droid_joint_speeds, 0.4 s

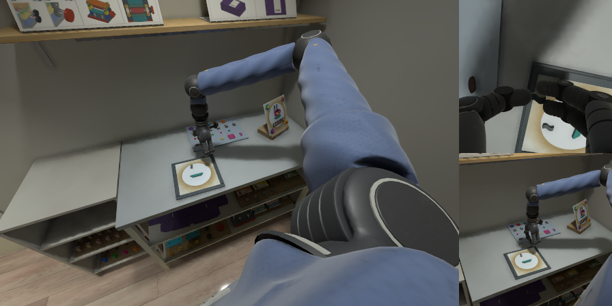R joints 105 55 -119 105 -72 3 -27, 720 -416 857, 0 -1 -100, -97 24 0, 10, tips 0 -17 159, 15 10 159, -15 22 160. Torso joints 674. Camera 118 -62 1494, 54 -48 -69, -66 -75 0

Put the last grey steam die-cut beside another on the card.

[-0.05, -0.16, 0.02, 0.16, 0.05, -0.06, 0.34, 0.95, 0.000, 0.000, 0.000, 0.000, 0.000, 0.000, 0.000, 0.000, 0.000, -0.010]
